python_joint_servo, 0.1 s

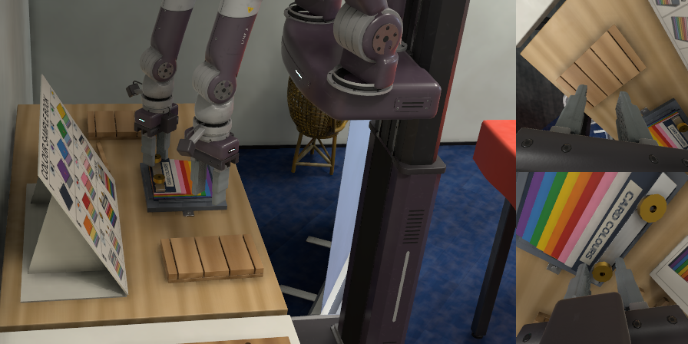R joints -21 50 37 76 0 18 -112, 432 -44 58, 0 0 -100, 73 68 0, 35. L joints 20 24 38 102 -1 17 -159, 369 300 168, -1 0 -100, 63 -78 -1, 40. Torso joints 830. Base. Camera 627 1668 996, -22 -85 -49, -98 20 9
right.servo_j([-0.370, 0.875, 0.638, 1.322, 0.001, 0.306, -1.955])
right.gripper.move(0.035)
left.servo_j([0.342, 0.419, 0.659, 1.784, -0.020, 0.289, -2.781])
left.gripper.move(0.040)
torso.move(0.830)
base.move(0.000, 0.000, 0.000)

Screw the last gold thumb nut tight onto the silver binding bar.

right.servo_j([-0.370, 0.876, 0.637, 1.320, -0.002, 0.310, -2.422])
